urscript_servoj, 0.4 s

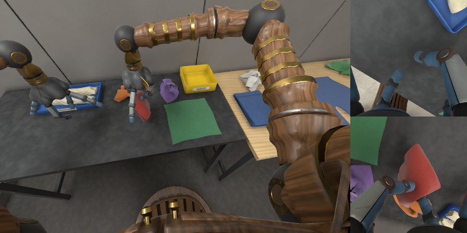R joints 19 103 -95 104 101 -82 15, 594 65 151, 0 0 -100, 35 94 0, 0, tips 0 5 169, 140 0 160, 1 20 182, -140 0 160. L joints 73 103 -95 114 -81 81 40, 590 418 134, -1 0 -100, 100 0 -1, 40, tips 0 30 179, 146 0 158, 0 -30 179, -146 0 157. Torso joints 261. Base. Head -10 54. Camera 109 -10 645, 58 -10 -81, -17 -99 0
servoj([0.3266, 1.7937, -1.6553, 1.8218, 1.7616, -1.4301, 0.2561]) # right
rq_move(255) # right
set_thumb([0.000, 0.005, 0.169]) # right
set_index([0.140, 0.000, 0.160]) # right
set_middle([0.001, 0.020, 0.182]) # right
set_ring([-0.140, 0.000, 0.160]) # right
servoj([1.2726, 1.7900, -1.6573, 1.9983, -1.4081, 1.4069, 0.7014]) # left
rq_move(203) # left
set_thumb([0.000, 0.030, 0.179]) # left
set_index([0.146, 0.000, 0.158]) # left
set_middle([0.000, -0.030, 0.179]) # left
set_ring([-0.146, 0.000, 0.157]) # left
set_torso([0.261])
set_base([0.000, 0.000, 0.0000])
set_head([-0.1725, 0.9422])

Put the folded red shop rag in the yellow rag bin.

servoj([0.4061, 1.8047, -1.6461, 1.8516, 1.7715, -1.4357, 0.3903]) # right
set_thumb([0.000, 0.010, 0.165]) # right
set_middle([0.000, 0.011, 0.178]) # right
set_ring([-0.141, 0.000, 0.160]) # right
set_index([0.145, 0.000, 0.158]) # left
set_middle([0.000, -0.029, 0.179]) # left
set_ring([-0.145, 0.000, 0.158]) # left
set_base([0.000, 0.000, -0.0004])
